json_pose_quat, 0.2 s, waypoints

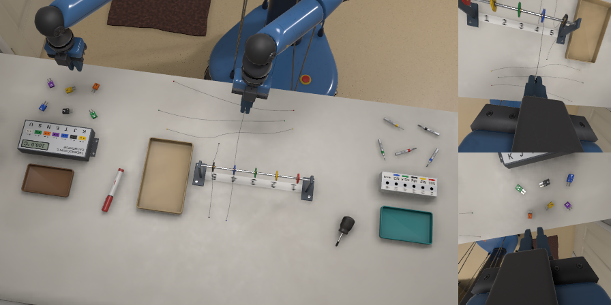R 559 -533 943, 0 0 -100, 12 -99 0, 13. L 569 -27 968, 29 -5 -96, 10 -99 8, 3. Camera 1125 58 2278, -30 -7 -95, -26 97 1
{"right": {"position": [0.559, -0.533, 0.943], "rotation": [0.001, -0.998, -0.058, -0.001], "gripper": 0.013}, "left": {"position": [0.569, -0.027, 0.968], "rotation": [0.032, 0.988, 0.053, 0.143], "gripper": 0.003}}

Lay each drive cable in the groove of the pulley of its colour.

{"right": {"position": [0.559, -0.533, 0.942]}, "left": {"position": [0.563, -0.030, 0.926], "rotation": [0.020, 0.990, 0.057, 0.124], "gripper": 0.005}}
